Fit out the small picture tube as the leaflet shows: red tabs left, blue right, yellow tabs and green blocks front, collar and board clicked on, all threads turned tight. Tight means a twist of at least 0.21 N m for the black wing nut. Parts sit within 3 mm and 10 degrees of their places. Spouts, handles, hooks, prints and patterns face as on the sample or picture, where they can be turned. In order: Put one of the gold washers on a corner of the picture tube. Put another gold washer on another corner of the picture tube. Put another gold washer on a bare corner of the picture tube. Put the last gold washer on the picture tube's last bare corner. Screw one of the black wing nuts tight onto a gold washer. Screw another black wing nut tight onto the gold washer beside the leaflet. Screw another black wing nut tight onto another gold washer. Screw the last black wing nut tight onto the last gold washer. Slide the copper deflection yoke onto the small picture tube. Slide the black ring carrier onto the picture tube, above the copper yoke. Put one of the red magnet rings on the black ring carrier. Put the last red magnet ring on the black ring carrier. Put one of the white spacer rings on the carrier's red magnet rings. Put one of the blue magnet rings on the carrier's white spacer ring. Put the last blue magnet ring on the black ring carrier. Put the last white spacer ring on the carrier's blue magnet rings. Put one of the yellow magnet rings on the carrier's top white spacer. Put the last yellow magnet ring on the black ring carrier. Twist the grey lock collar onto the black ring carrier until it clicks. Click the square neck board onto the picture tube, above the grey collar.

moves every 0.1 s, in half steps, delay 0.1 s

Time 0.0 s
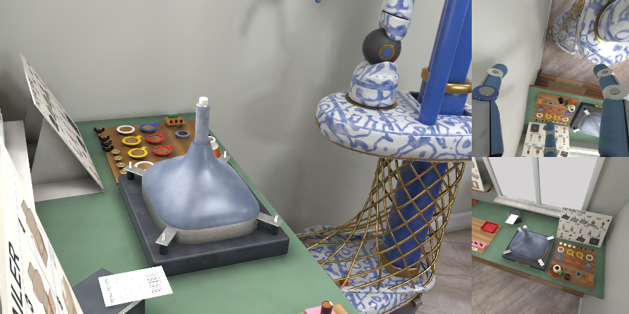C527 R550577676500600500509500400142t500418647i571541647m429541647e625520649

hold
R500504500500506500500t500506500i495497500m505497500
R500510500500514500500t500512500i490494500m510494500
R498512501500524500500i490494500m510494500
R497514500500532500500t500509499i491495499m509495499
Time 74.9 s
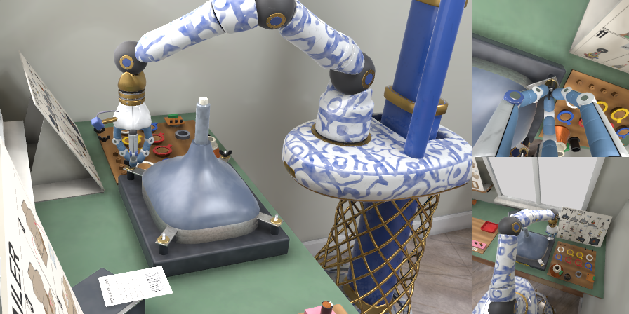C527 R449655539500600500473500596020t500482647i513511646m483509647e521560538

R477500506500468500500t500491500i509502501m492506500
R469498520500468500500t500500501i500499501m498501501
R464500532500468500500t500505501
R479502540498470501500
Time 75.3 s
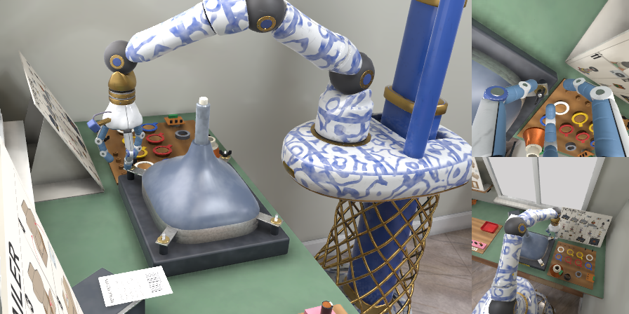C527 R442655542501600500451500587045t500469647i527515647m474515646e516563542

R500500538498472501500
R524498527500484500500t500504499
R538498513
R539500491t500501500
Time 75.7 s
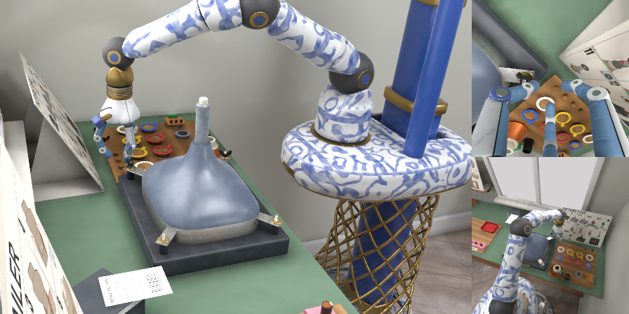C527 R444655548500600500438500578039t500473646i524514647m476514646e518559545

R530500473
R511500460t500498501
R493500459t500497501
R472502471t500496501
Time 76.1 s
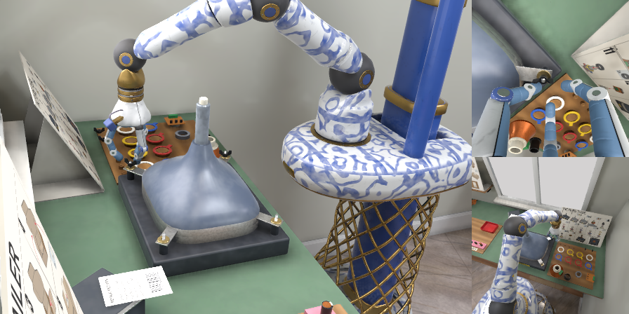C527 R448655543500600500437500578038t500475646i524514647m476514646e520558542

R460502489
R462502510t500498501
R471500528
R490500539
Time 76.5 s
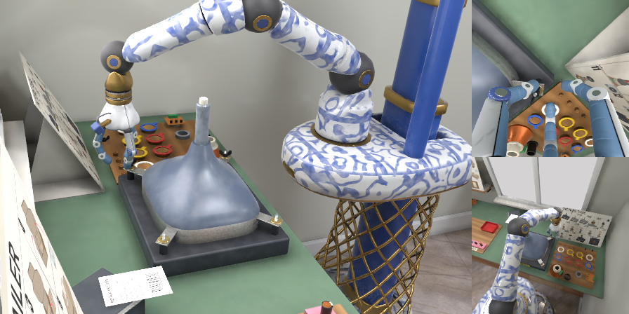C527 R441656542501600500437500578042t500469648i524514647m476514646e515563544

R509500539t500503499e505486506
R530500530t500504498
R541498513
R541500490t500502499
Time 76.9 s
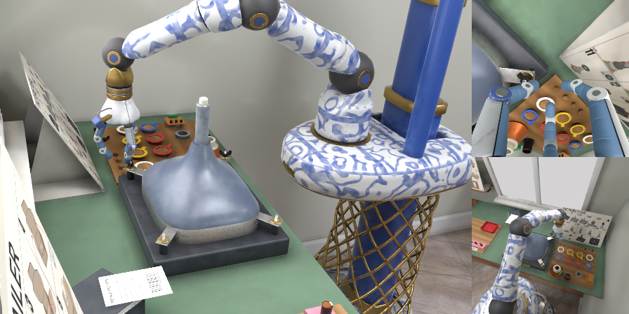C527 R444656548500600500438500578040t500473646i524514647m476514646e518559544

R529500469
R509502460t500498501
R489502460
R471502474t500496501
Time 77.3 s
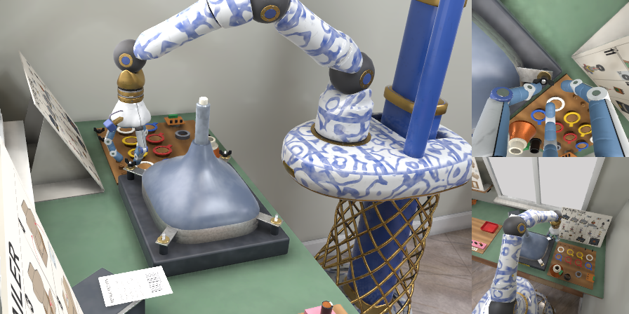C527 R448656543500600500438500578038t500475646i524514647m476514646e520559541

R461500490t500497501
R462500513
R471500531
R491500540t500502500
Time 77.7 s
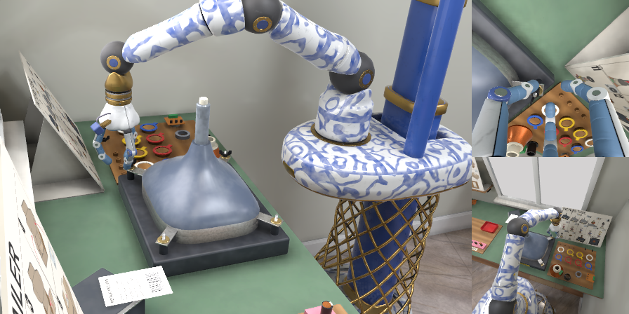C527 R441656542501600500437500578042t500469647i524514647m476514646e515564543

R511500540
R533500528t500504499
R542498510t500503499
R538500487
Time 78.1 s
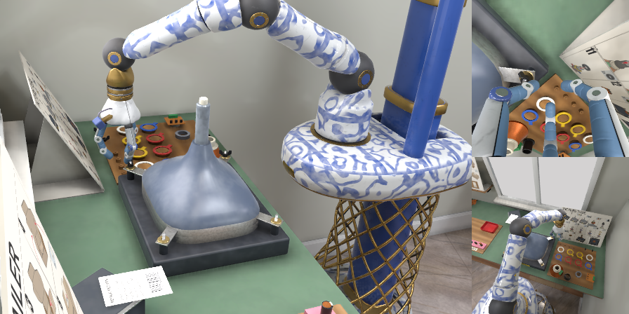C527 R444656549500600500438500578039t500473647i524514647m476514646e518559545

R526500469
R507500461t500498501
R487500462t500497501
R470502475t500497501
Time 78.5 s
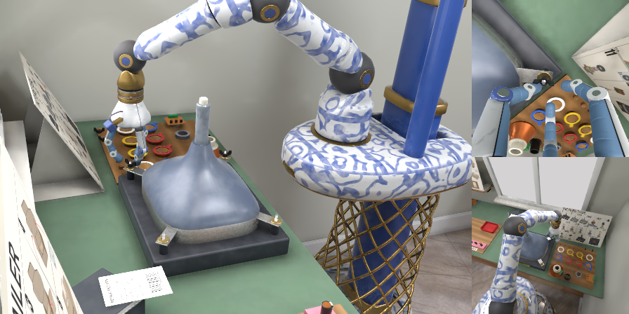C527 R448656542500600500438500578039t500475646i524514647m476514646e519559541

R460502491t500497500
R463502515
R474500531
R494500541t500502500
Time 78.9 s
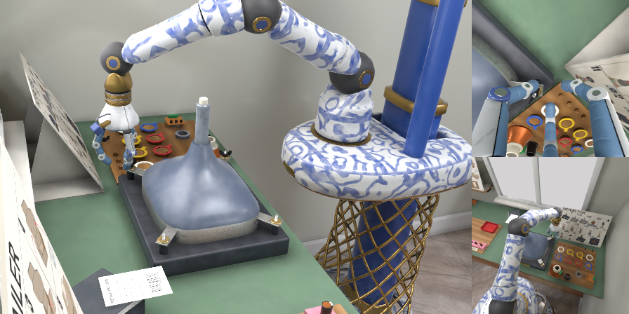C527 R441656542501600500438500578042t500469647i524514647m476514646e515564544

R513500538t500504499
R533500528t500504499
R542498507t500503499
R537500483t500501500
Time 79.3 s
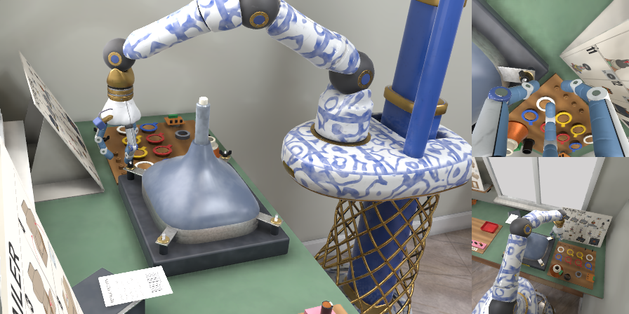C527 R444656549500600500438500578039t500474646i524514647m476514646e518558545

R526500466t500499501
R503500462
R482500465t500497501
R469502481t500497501
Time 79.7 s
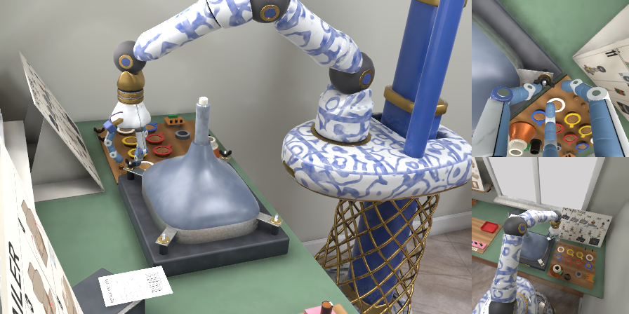C527 R448656542500600500437500578039t500474646i524514647m476514646e519559542

R462500497
R467500516
R476500527
R486500524500500503500t500504499
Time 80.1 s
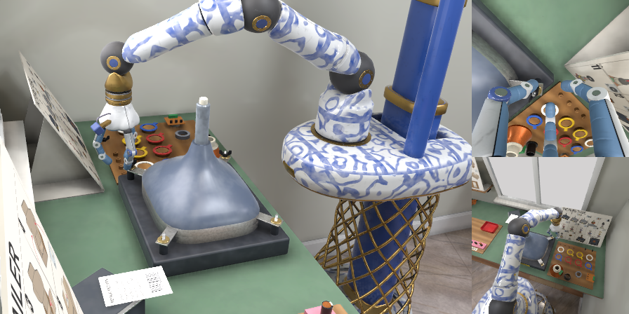C527 R441656542501600500437501578044t500466648i524514647m476514646e515563544

Rt500509498
Rt500513497
Rt500515497
R496502508t500513496i503502499m497501500
R499502496t500514496i503502500e504504489
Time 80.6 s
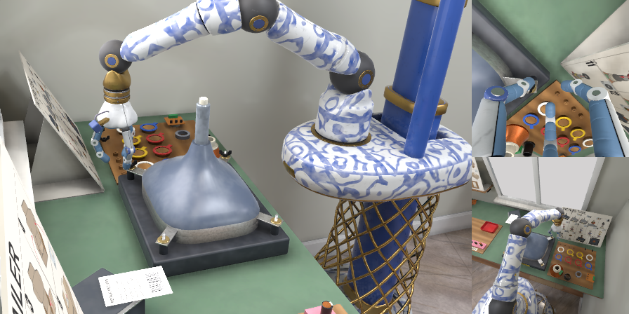C527 R441656543500600499437501578047t500462649i524514647m476514646e515563544

R503502487501502502500t500515495m498501500e507504484
R500500500501512502500t500514495
R496498524501522502500t500511496
R497498538500528500500
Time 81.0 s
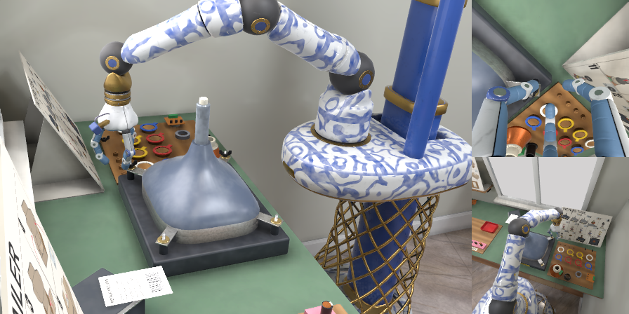C527 R441656542500600500442500581046t500469646i527516647m473515646e516563542

R501498540500530500500
R507498541503530500500
R511498540503526500500t500516496
R512500534502514499500t500519495
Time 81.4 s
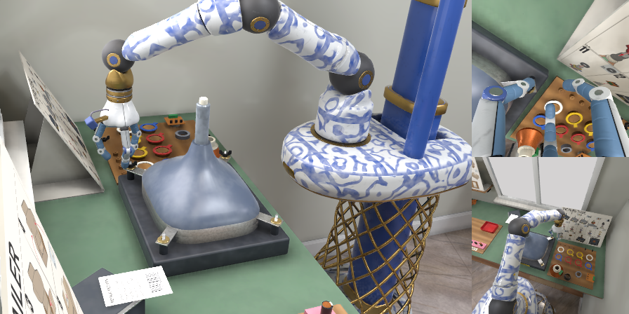C527 R442656546499600499460501592051t500461648i527516647m473515646e516562543

R510500528t500522494
Rt500525494
R506500523504498499500t500526493
Rt500528492
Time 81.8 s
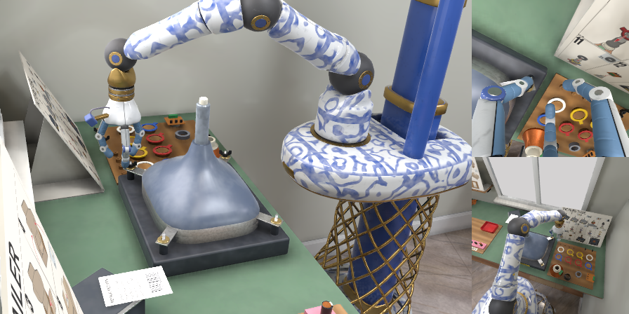C527 R442656547499600498465501594052t500460648i527516647m473515646e517562543

Rt500529491
Rt500531490
Rt500532490
R507500528t500532489
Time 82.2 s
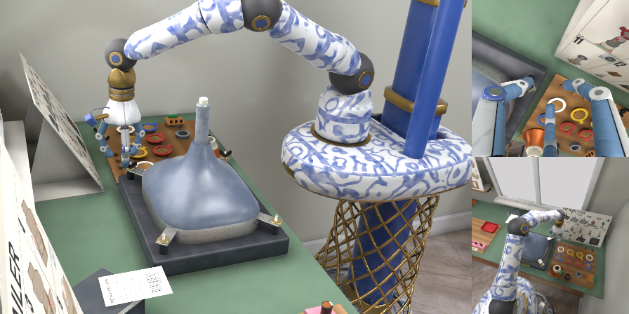C527 R442656547499600499466501594051t500462648i527516647m473515646e517562543

R508500532t500533488
R509500537t500533487
R510500538t500534487
R510500538t500535486
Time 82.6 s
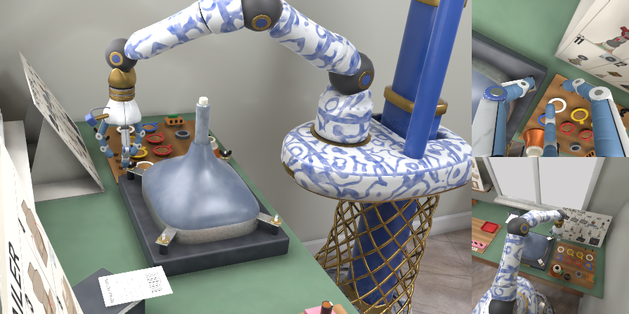C527 R443656547499600498466501594050t500463648i527516647m473515646e517561543

hold
Rt500535485
Rt500536485
Rt500536484
R509500527t500532486i504502500m496503500
R505500509
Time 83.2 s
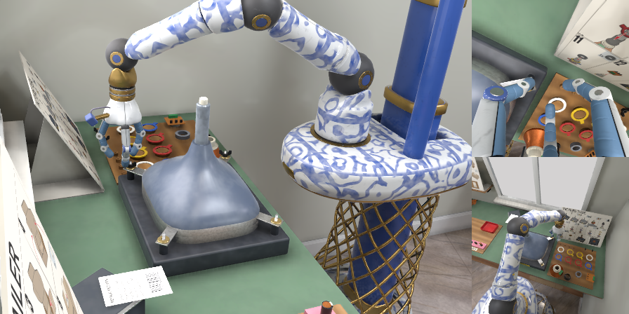C527 R443656547499600498467501594050t500463648i527516647m473515646e517561543

R501498502t500530486
R500490503
R498478510t500523489
R497464515t500520490
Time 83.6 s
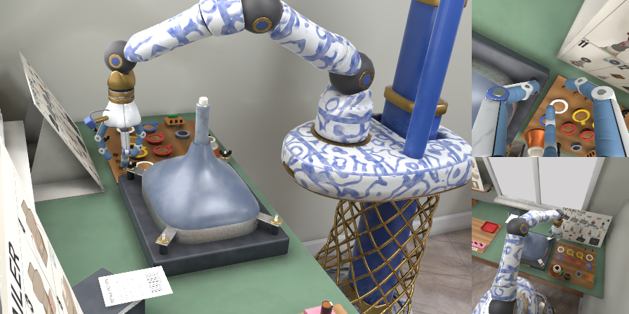C527 R443656545500600500465500594049t500473644i531518647m469518646e517562542

R497458525500502500500t500502500i494497500m504497500
R499462540500510500500t500493503i490494500m509494500
R496480552499518498500t500485507i489494500m510494500
R491502574499526498500t500490504i489494500m510494500
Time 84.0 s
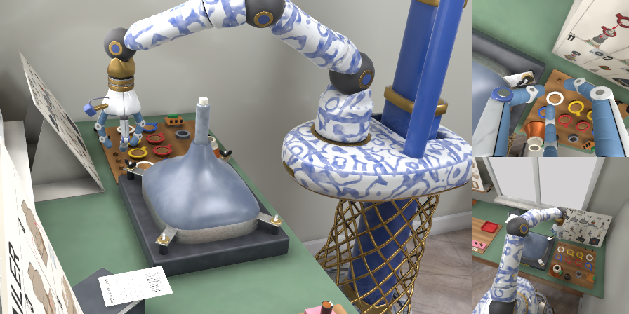C527 R442649551499600500470500595040t500475644i525514647m474515647e517559545

R487518595500530500500i495497499m509495500
R486528604500530500500t500498500i495497499m504498500
R486534601500530500500t500501500i499499500
R488536603500530500500t500510497i488493495m510495495
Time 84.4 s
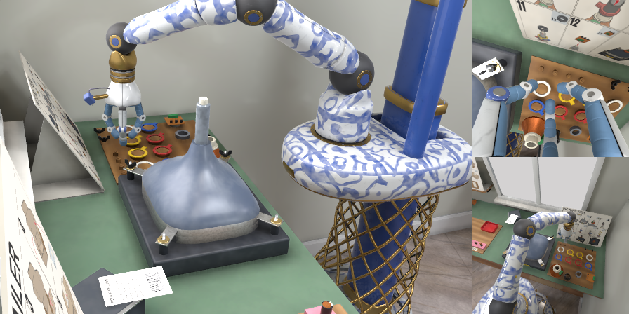C527 R439653570500600499491501600032t500468647i517510646m483510647e511562554

R488540597501530502500t500502500i499499500m502499500
R487542593501530502500t500506500i500500501e468540536
R491540574500528500500t500508501i504502502
R495536548500524500500t500508497i490495495m509494495
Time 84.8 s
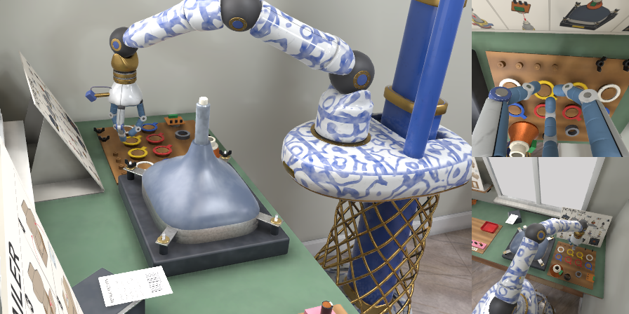C527 R437662590500600500514500599023t500474646i514508646m486508646e505570562

R498526523501516502500t500520490i474485482m526485482
Rt500502501i502501501m498501501
Rt500503500i498499499m502499499
R500498500t500504500i493499497m507499497
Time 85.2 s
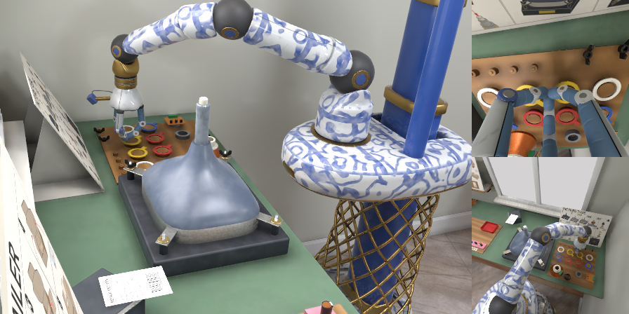C527 R436666594500600500523500597003t500486643i507502642m493502642e504573563

Rt500497502i507505503m493505503
B502496500
B509486499
Rm496503502 B518474498
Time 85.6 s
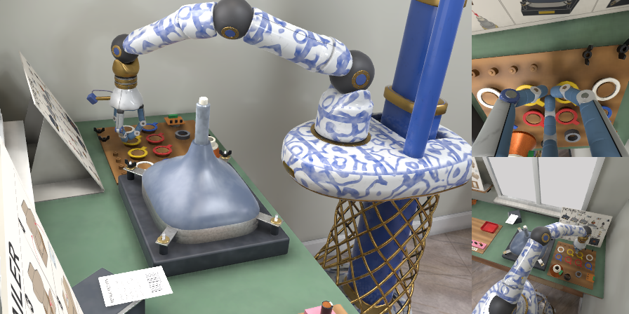C527 R435666595499600500523500597014t500484646i512507645m487507645e501573565

B523467498
B522468498
B515478498
B506491499
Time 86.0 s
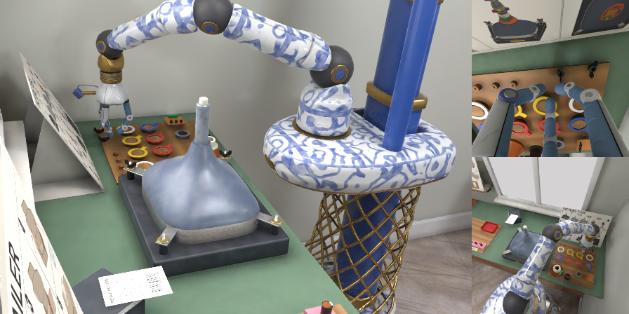C527 R422667605500600500524500597019t500482646i515508646m485509646e489573574

hold
hold
hold
hold
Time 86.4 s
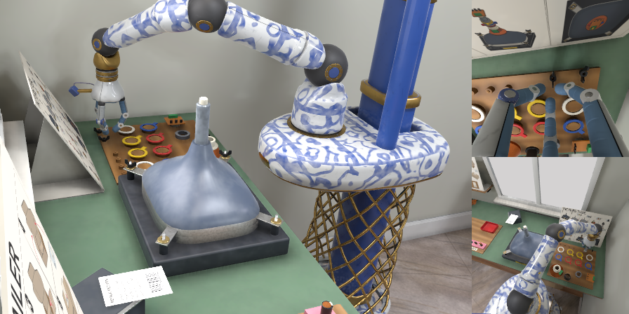C527 R421666605500600500524500597019t500482646i515508646m485509646e488573574

hold
hold
R503502503
R505502506
hold
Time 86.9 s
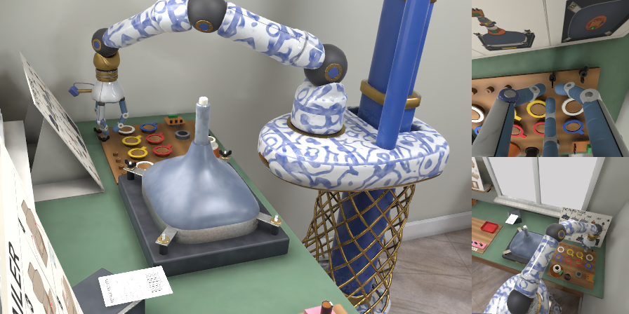C527 R421667606500600500524500597019t500482646i515508646m485509646e488572574

hold
R500500500
hold
R500502500
R500520503
